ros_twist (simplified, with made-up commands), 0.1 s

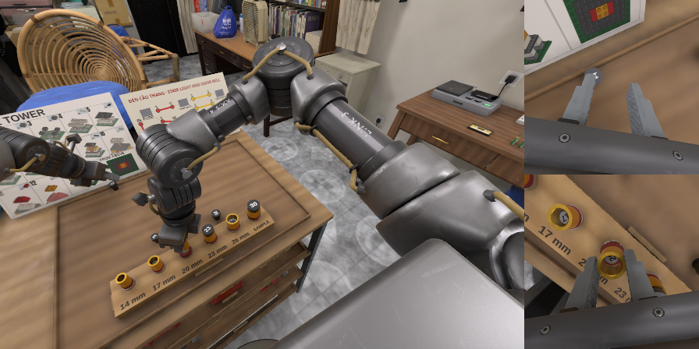R 447 22 95, 10 18 -98, 87 -50 -1, 29. L 793 184 87, 44 -28 -85, -53 -85 0, 37. Base. Camera 122 -37 595, 63 -33 -71, -46 -89 0

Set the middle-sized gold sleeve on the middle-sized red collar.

right_twist: {linear: {x: 0.000, y: 0.000, z: 0.000}, angular: {x: 0.00, y: 0.00, z: 0.00}}
right_gripper: {position: 0.000}
left_twist: {linear: {x: 0.046, y: 0.027, z: -0.026}, angular: {x: -0.05, y: -0.05, z: 0.04}}
left_gripper: {position: 0.037}
cmd_vel: {linear: {x: 0.000, y: 0.000}, angular: {z: 0.00}}
